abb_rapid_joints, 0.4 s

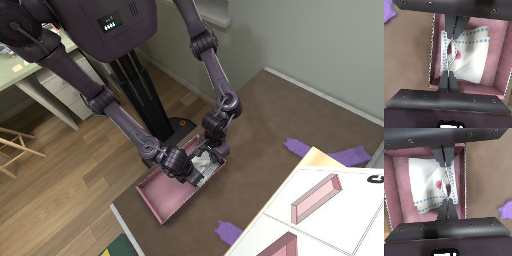R joints 4 -8 -1 85 -18 -83 -72, 490 -113 53, 9 17 -98, 100 1 9, 2. L joints 26 3 -35 66 -60 -63 1, 491 -15 52, 9 -18 -98, -100 -1 -9, 2. Torso joints 826. Base. Camera 696 -196 736, -46 28 -84, 68 72 -14
T_ROB_R: MoveAbsJ [4.2,-7.8,-0.7,85.0,-18.1,-83.3,-72.0], vmax, fine, tool0;
T_ROB_R: g_MoveTo 2.0;
T_ROB_L: MoveAbsJ [26.5,3.1,-34.8,65.9,-59.6,-63.4,1.4], vmax, fine, tool0;
T_ROB_L: g_MoveTo 2.3;
Set_torso [825.6];
Set_base [0.0,0.0,0.0];

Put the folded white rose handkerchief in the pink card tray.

T_ROB_R: MoveAbsJ [6.3,-7.6,-0.5,80.9,-17.6,-82.5,-71.8], vmax, fine, tool0;
T_ROB_R: g_MoveTo 0.0;
T_ROB_L: MoveAbsJ [28.4,2.2,-35.2,61.0,-58.1,-61.5,-0.8], vmax, fine, tool0;
T_ROB_L: g_MoveTo 1.5;
Set_base [0.0,0.1,0.0];
